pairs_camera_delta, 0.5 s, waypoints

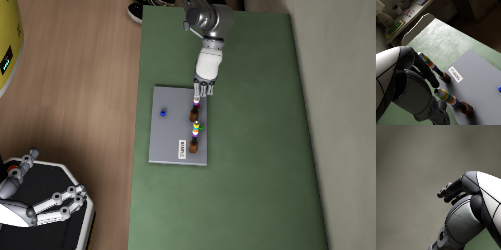R -241 85 1015, 64 -63 44, 77 57 -29, 104, tips 9 -10 133, 25 112 135, 7 113 135, -11 113 131. L 34 -102 1688, -9 59 80, 16 -79 60, 13, tips 16 -30 122, 18 -71 123, 7 -48 77, -11 -44 70. Base. Camera 1444, 9 -59 -80

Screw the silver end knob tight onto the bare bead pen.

R: position x=+0 y=+0 z=+0 | L: position x=-1 y=-1 z=+2 rotation rx=+1.6 ry=-10.7 rz=-14.4 grip=-1 thumb thumb_x=+0 thumb_y=-1 thumb_z=+0 index index_x=+0 index_y=+0 index_z=+0 middle middle_x=+0 middle_y=+0 middle_z=+2 ring ring_x=+0 ring_y=+0 ring_z=+1 | base forward=+0 left=-1 turn_left=+0.0
